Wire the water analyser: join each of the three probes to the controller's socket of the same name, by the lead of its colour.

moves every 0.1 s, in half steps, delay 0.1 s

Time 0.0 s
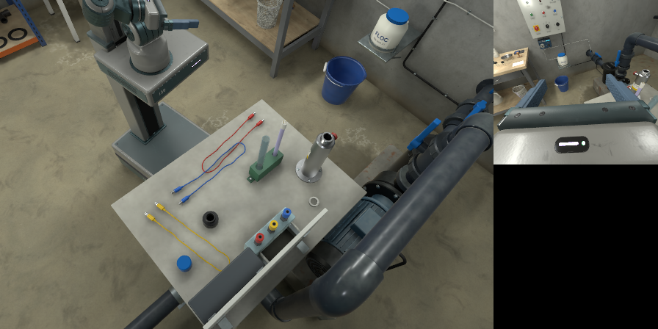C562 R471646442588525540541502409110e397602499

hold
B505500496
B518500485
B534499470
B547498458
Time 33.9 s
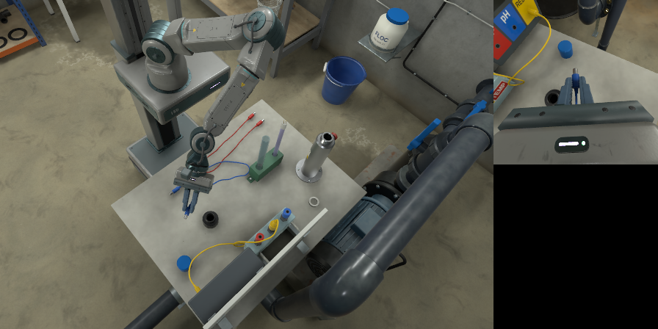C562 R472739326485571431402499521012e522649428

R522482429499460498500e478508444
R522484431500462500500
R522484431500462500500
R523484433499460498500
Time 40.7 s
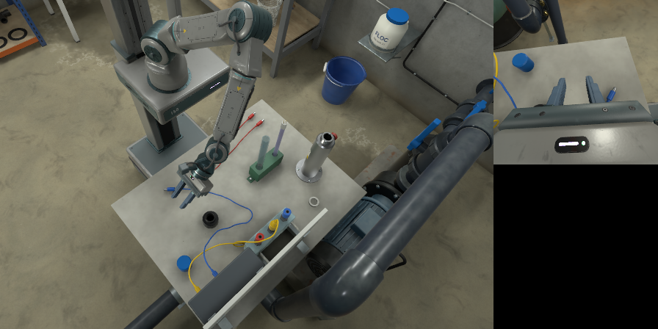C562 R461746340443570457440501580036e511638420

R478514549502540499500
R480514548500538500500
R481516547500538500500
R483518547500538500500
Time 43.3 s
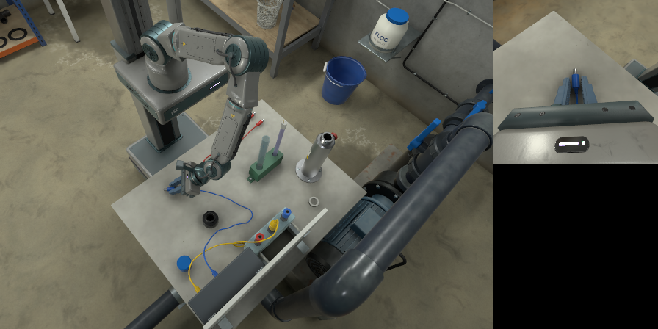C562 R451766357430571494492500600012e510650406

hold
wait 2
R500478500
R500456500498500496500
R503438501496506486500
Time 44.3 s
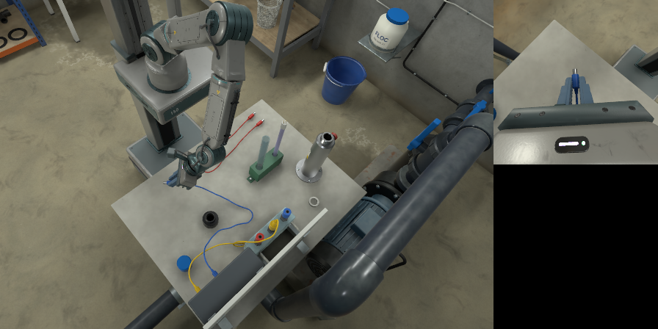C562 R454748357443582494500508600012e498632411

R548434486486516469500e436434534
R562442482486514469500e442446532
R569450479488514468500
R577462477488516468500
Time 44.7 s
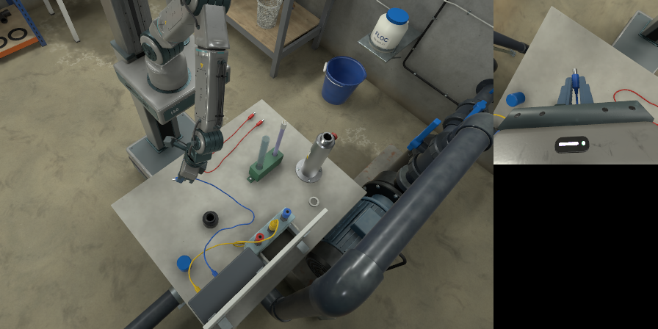C562 R464735354462592491513515598012e485617418

R583470475488516468500
R585480476488516468500
R587484473486514467500
R588486472486514467500
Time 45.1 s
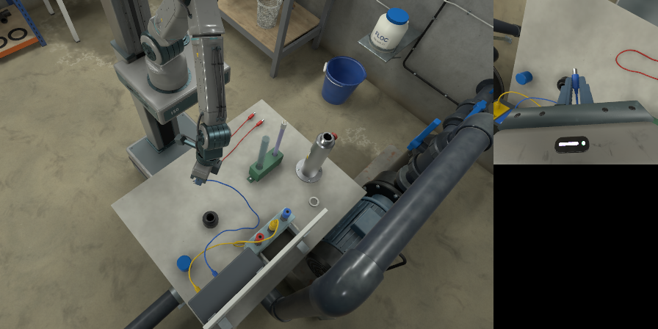C562 R484729348485598485530519593012e478612421

R588484472486514467500
R587486473488516468500
R587486473487516466500
R587486473487514466500
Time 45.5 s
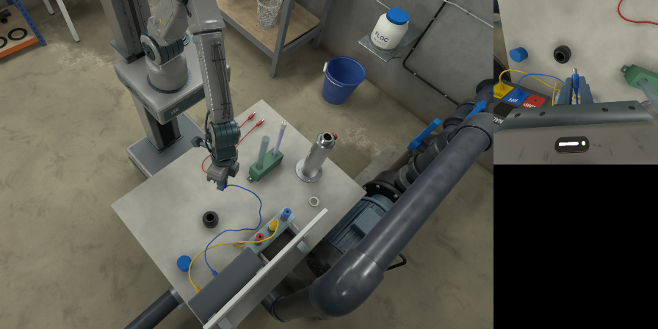C562 R502726343505597477545518588012e477612420

R588482472486514467500
R588482472486514469500
R588484472488516468500
R587484473487516466500
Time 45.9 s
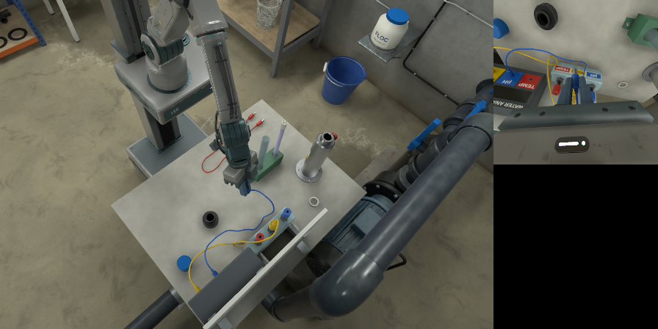C562 R518722338522592468556515582012e477612419

R586484471486514467500
R586484471486514467500
R588490471486514467500
R582500473488514468500
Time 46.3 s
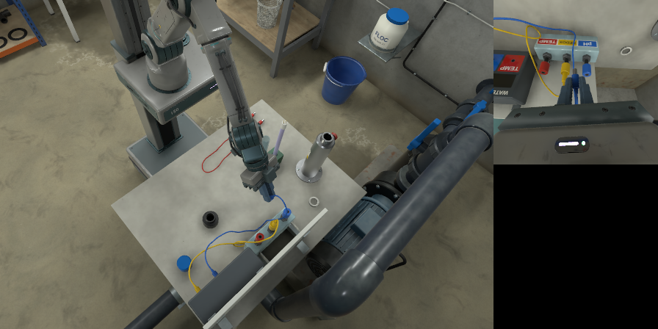C562 R538719332540580455568507573012e476616413

R572508475490512472500
R548518481492508482500
R526526489495504489500
R509520496
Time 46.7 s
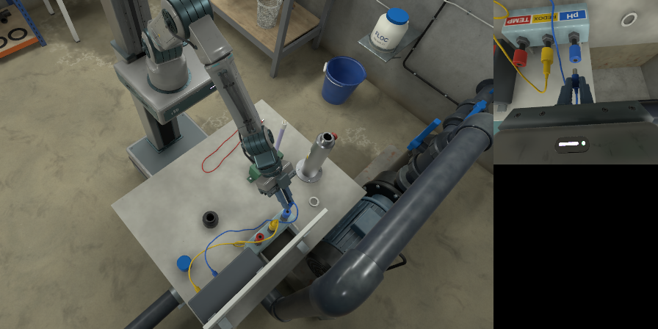C562 R549722328547571449573501568012e475620405

hold
hold
hold
hold
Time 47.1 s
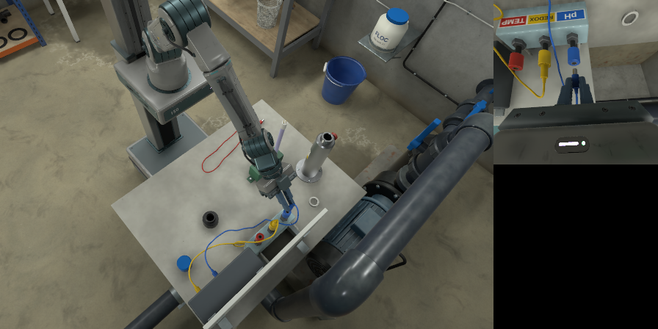C562 R549724327548571448573500568012e473622402

R498508501
R496514502
R498520501
R500522500
R501524502
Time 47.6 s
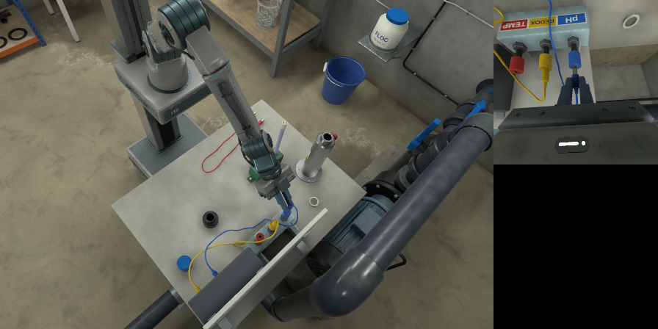C562 R549727328548571448573500568012e473624399

R500524500
R499524498
R501524497503500501500
hold
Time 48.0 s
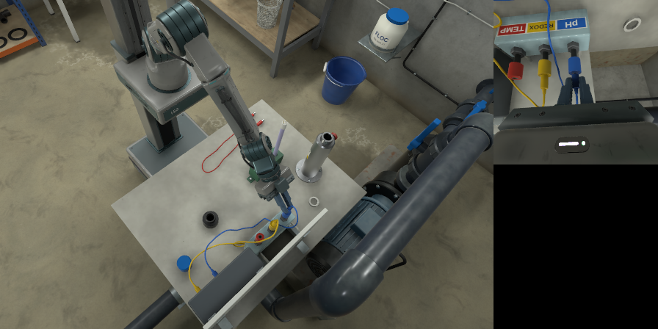C562 R549730328549570448573500568012e472626397

hold
R500506500
R498498501
R498496501
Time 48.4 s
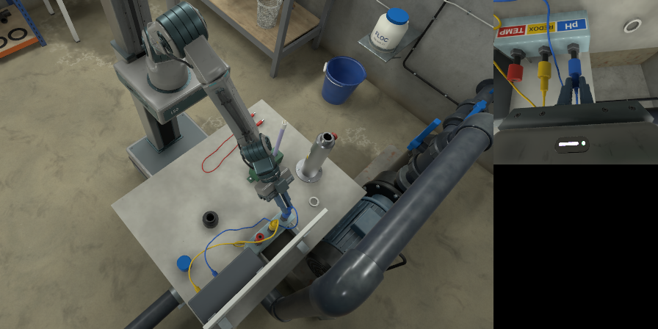C562 R549730328549570448573500568012e472626397

hold
hold
R498496501500500500524
hold
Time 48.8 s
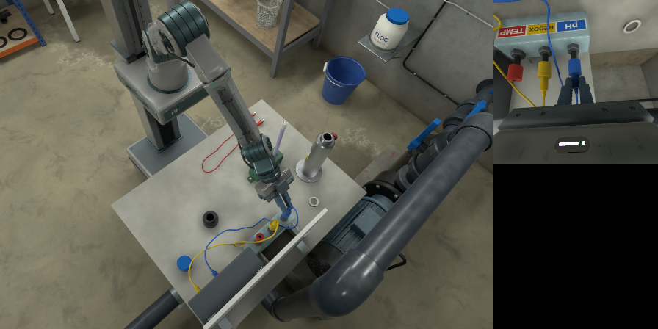C562 R549730328548571449573499568012e473626398

hold
hold
R493498509
R477492527e473482508
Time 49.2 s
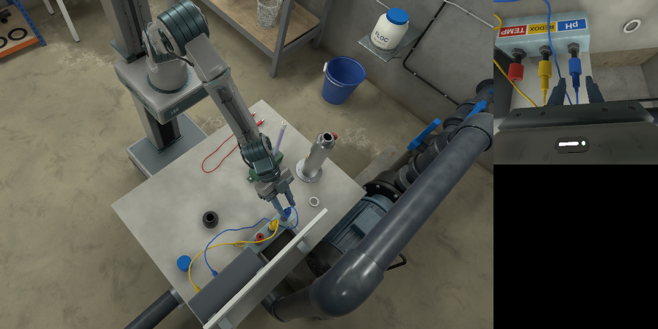C562 R549729328548571449573499568036e472625398

R461476545509502500500e463464525
R453458558523506499500e469446553
R457440562534506498500e490436583
R465428561538506497500e509438601
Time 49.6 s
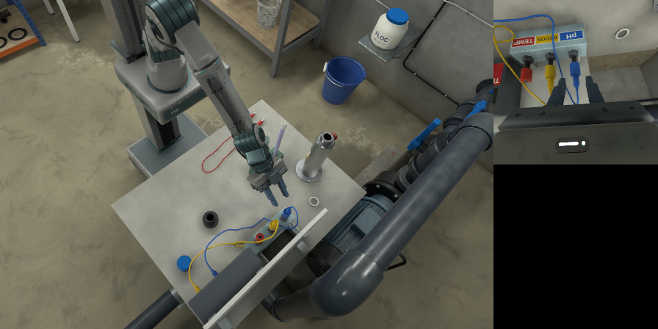C562 R541723337548575455575492566036e466615408

R471416554539508500500e515448600
R480408550539510500500e507460586
R481406546540510502500e496468567
R482404543538510503500
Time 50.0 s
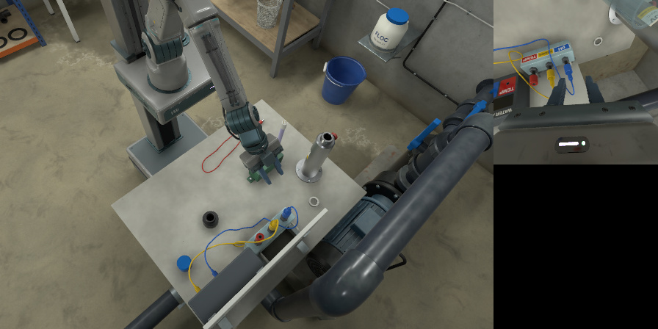C562 R536708347547584471578477559036e467608422

R484404548539512505500
R484410559538512507500
R483434577538514507500
R482468593538514507500
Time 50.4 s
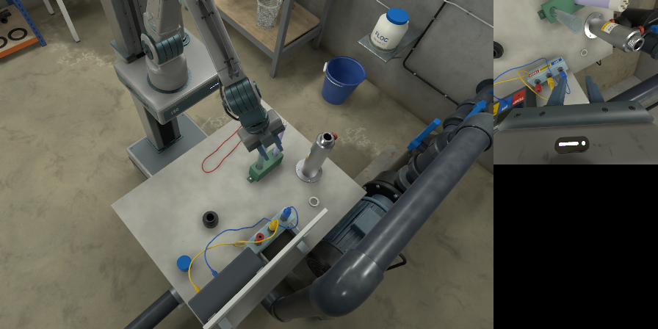C562 R532687360542590494583464542036e463602434

R483508601536516508500
R488540597534518509500
R489562590533518510500
R490570583533520512500
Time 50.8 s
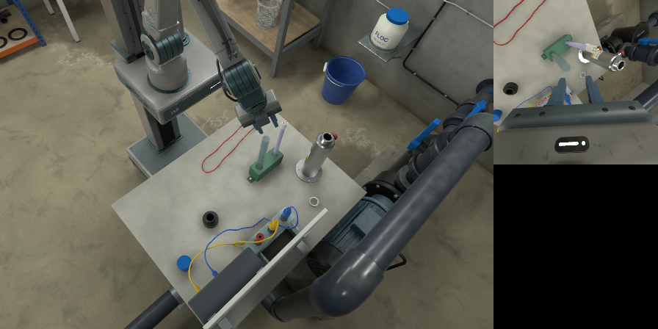C562 R529691379538592512589460522036e461601438

R490572578533522512500
R491572576531524511500
R491572576528524510500
R493570573526524510500
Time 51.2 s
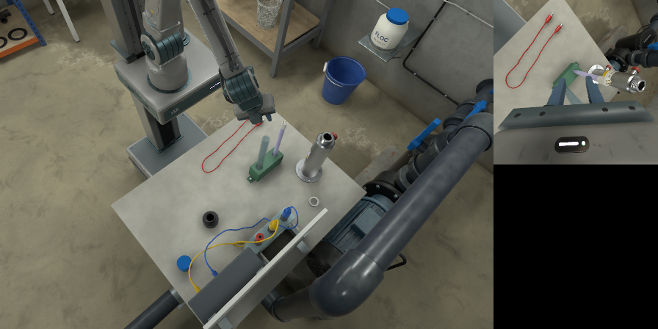C562 R527706396534590527594465499036e464602436

R494570572526526510500
R495568570524528511500
R495566568524530511500
R498566566524530509500
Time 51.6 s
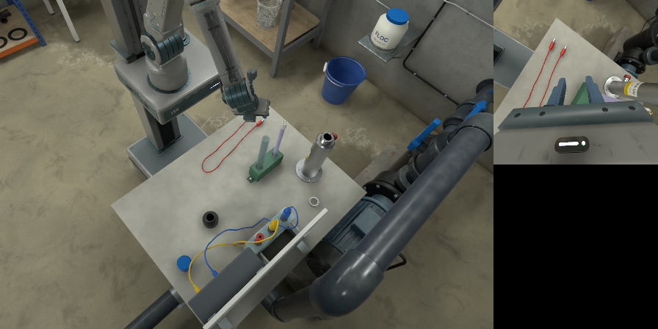C562 R526720411533587537593475475036e469604433

R503566566523530507500
R508564564521530508500
R514566557521532508500
R522568550520532506500
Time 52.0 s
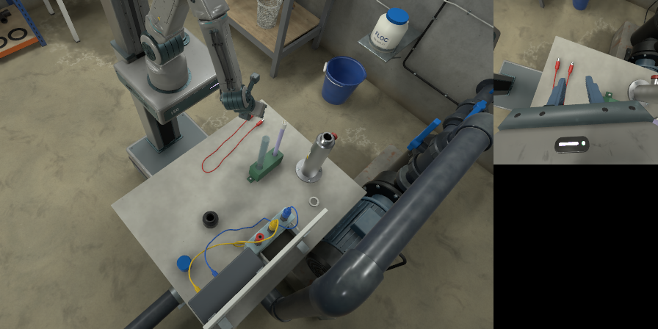C562 R527734424537583543587487452036e477609427

R523572538519532505500
R517574525519532503500
R510568513516526502500
R506554504509514500500
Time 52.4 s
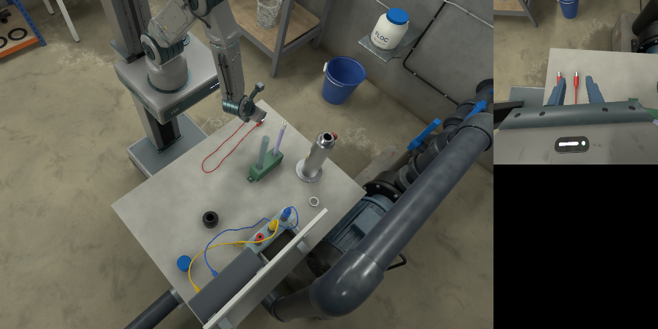C562 R531749431544578545573498432036e487620415

R502534499503506501500
R500514500
hold
R500500500
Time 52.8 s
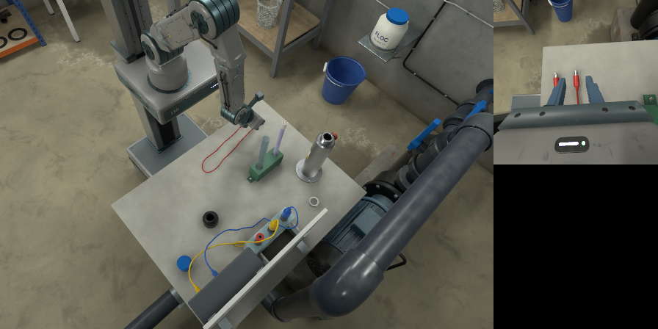C562 R531755431545577545570500429036e489624411

hold
R503508501502500499494
R505522507
R508534508500500500495
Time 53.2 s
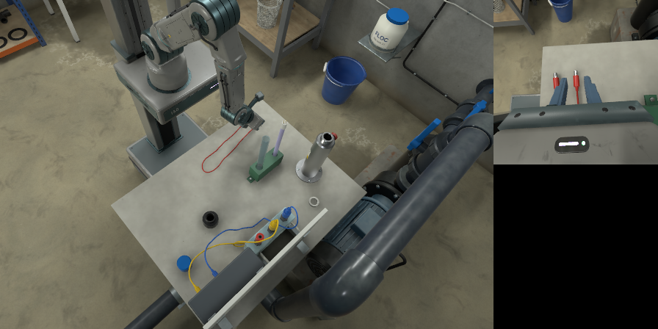C562 R532757432546576546570500429030e491626410

R508538508
R504534505
R501528502
R499520498
